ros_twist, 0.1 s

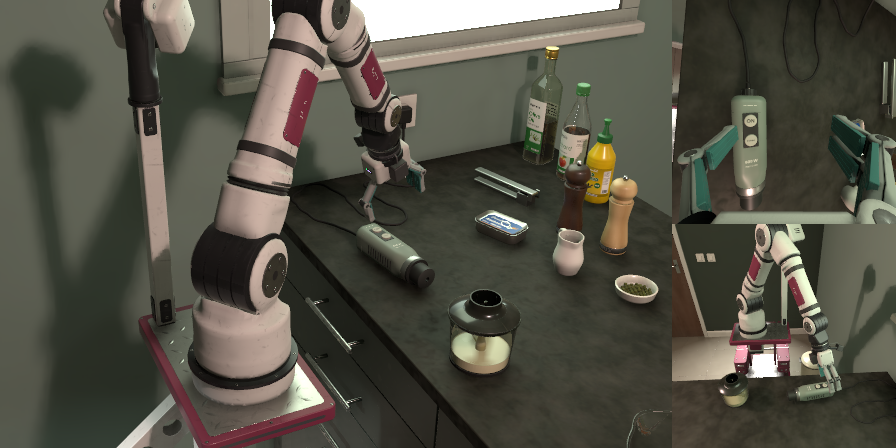R 678 332 120, 31 24 -92, 93 13 35, 108. Camera -156 -1077 960, 39 78 -48, 90 -44 2

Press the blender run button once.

twist: {linear: {x: 0.007, y: 0.013, z: -0.016}, angular: {x: 0.00, y: 0.00, z: 0.00}}
gripper: {position: 0.105}
